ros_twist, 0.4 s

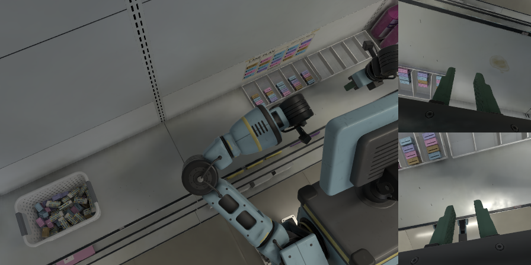R 418 -232 1132, 17 1 -99, 1 -100 0, 31. L 412 91 1128, 18 0 -98, -2 100 0, 31. Base. Camera 177 485 2136, 30 -16 -94, -44 -90 1

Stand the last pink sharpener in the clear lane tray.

finished: true
